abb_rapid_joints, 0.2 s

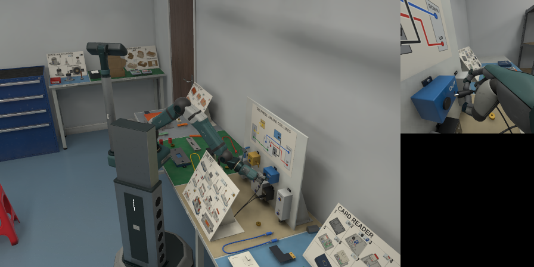R joints 98 41 95 -23 57, -5 -734 1052, 42 -67 -62, -77 -62 15, 0, tips 11 35 106, 25 54 107, 6 45 62. Torso joints 667. Base. Camera -1511 -1055 2063, 82 37 -44, 41 -91 0
MoveAbsJ [97.9,41.1,95.0,-22.6,57.4], vmax, fine, tool0;
g_MoveTo 0.0;
Set_thumb [10.8,34.6,106.2];
Set_index [25.1,54.0,106.5];
Set_middle [6.4,44.9,62.0];
Set_torso [666.9];
Set_base [0.0,0.0,0.0];

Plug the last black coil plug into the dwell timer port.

MoveAbsJ [97.9,41.1,95.0,-22.5,57.5], vmax, fine, tool0;
Set_thumb [14.8,43.8,101.6];
Set_index [19.7,50.5,104.4];
Set_middle [6.4,44.8,62.1];
